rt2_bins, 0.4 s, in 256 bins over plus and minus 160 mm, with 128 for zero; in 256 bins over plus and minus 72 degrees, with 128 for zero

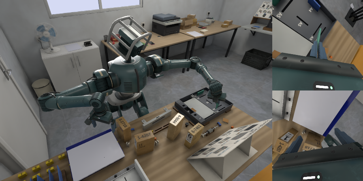R 296 -312 987, 0 0 -100, -76 -65 0, 110. L 442 519 907, -1 51 -86, 90 37 22, 5. Base. Camera 871 -421 1673, -69 39 -61, 50 86 -2

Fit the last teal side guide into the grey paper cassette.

0 128 128 128 128 128 128 0 138 166 106 143 152 100 255 128 128 128
